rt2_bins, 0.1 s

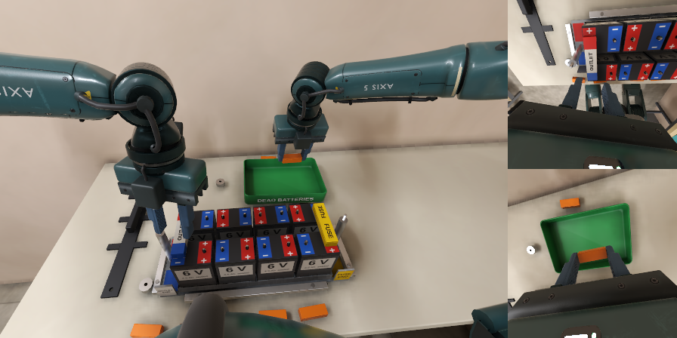R 543 -190 122, 23 -1 -97, -8 -100 -1, 49. L 340 76 171, -17 7 -98, -36 -93 0, 37. Base. Head -10 42. Camera 112 -14 485, 73 -13 -67, -17 -98 0

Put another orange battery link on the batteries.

0 108 135 132 128 128 127 162 116 127 124 125 123 94 162 128 128 128 128 128
